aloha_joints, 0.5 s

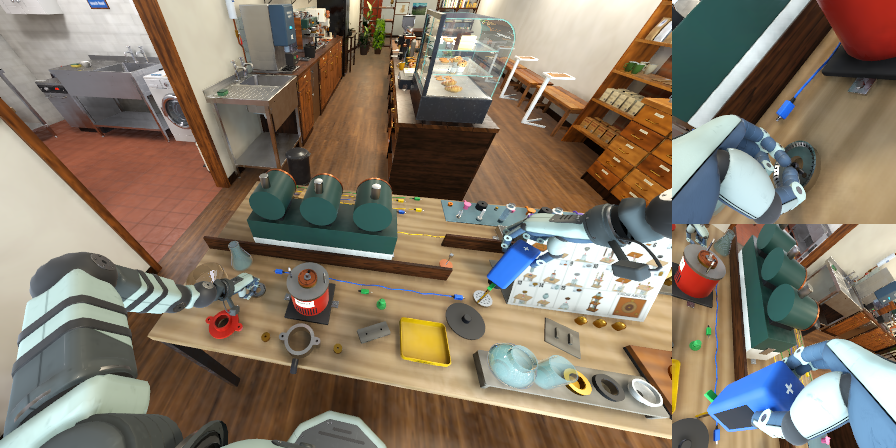R joints 170 50 12 107 28 -37 -76, 470 -299 1202, 1 -1 -100, 70 71 0, 35, tips 13 16 104, 20 64 105, 6 64 105, -8 32 49. L joints 95 55 12 87 -27 6 -67, 477 371 822, 9 -15 -99, -97 23 -12, 0, tips 15 -31 90, 15 -47 91, 5 -36 58, -8 -34 52. Torso joints 828. Base. Head 10 45. Camera 135 14 1563, 69 12 -71, 17 -98 0
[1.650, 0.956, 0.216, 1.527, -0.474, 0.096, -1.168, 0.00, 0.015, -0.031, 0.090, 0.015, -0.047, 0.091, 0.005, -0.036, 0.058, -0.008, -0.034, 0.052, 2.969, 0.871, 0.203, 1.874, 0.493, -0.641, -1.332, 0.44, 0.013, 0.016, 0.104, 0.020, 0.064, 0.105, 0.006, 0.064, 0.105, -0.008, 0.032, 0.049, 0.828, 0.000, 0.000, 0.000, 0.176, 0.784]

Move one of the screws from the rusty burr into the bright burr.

[1.653, 0.969, 0.234, 1.545, -0.441, 0.134, -1.092, 0.00, 0.014, -0.033, 0.089, 0.015, -0.045, 0.091, 0.005, -0.036, 0.059, -0.008, -0.035, 0.051, 2.971, 0.871, 0.204, 1.874, 0.494, -0.643, -1.331, 0.25, 0.017, 0.056, 0.087, 0.018, 0.041, 0.099, 0.005, 0.043, 0.098, -0.009, 0.031, 0.049, 0.828, 0.000, 0.000, 0.000, 0.176, 0.784]
